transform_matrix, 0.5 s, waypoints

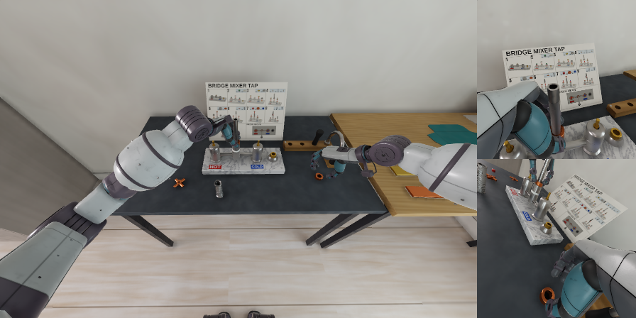R 623 -375 836, 3 2 -100, 77 63 3, 46, tips 21 25 153, 34 91 155, 9 91 154. L 716 14 936, 5 -48 -88, -100 -5 -3, 25, tips 20 -31 154, 33 -72 153, 9 -81 154. Base. Head 0 50. Camera 204 0 1413, 64 0 -77, 0 -100 0
right matrix: -0.633 0.774 0.027 0.623 0.774 0.633 0.017 -0.375 -0.004 0.032 -0.999 0.836; gripper: 0.046; thumb: 0.021 0.025 0.153; index: 0.034 0.091 0.155; middle: 0.009 0.091 0.154
left matrix: 0.030 -0.998 0.048 0.716 -0.876 -0.049 -0.479 0.014 0.481 -0.027 -0.876 0.936; gripper: 0.025; thumb: 0.020 -0.031 0.154; index: 0.033 -0.072 0.153; middle: 0.009 -0.081 0.154
base: 0.000 0.000 0.000
head: 0.002 0.871

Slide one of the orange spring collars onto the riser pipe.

right matrix: -0.633 0.774 0.027 0.624 0.774 0.633 0.017 -0.375 -0.004 0.032 -0.999 0.836; index: 0.034 0.090 0.155
left matrix: 0.030 -0.998 0.048 0.716 -0.877 -0.050 -0.478 0.014 0.480 -0.027 -0.877 0.934; gripper: 0.047; thumb: 0.021 -0.024 0.153; index: 0.034 -0.091 0.154; middle: 0.009 -0.091 0.155
